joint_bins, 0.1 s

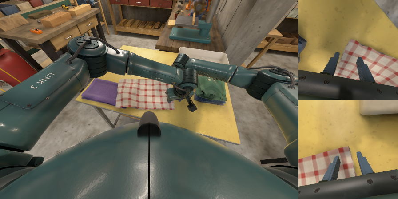R joints 73 30 -89 80 -124 63 60, 607 -140 855, 44 4 -90, -2 -100 -6, 44. L joints 89 -10 -107 83 -106 74 -72, 414 -135 883, 28 -2 -96, -16 99 -6, 45. Torso joints 407. Base. Head 0 54. Camera 102 0 1325, 58 0 -81, 0 -100 0

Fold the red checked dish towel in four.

128 128 128 128 128 128 128 102 129 125 124 128 124 129 123 105 128 128 128 128 128 128
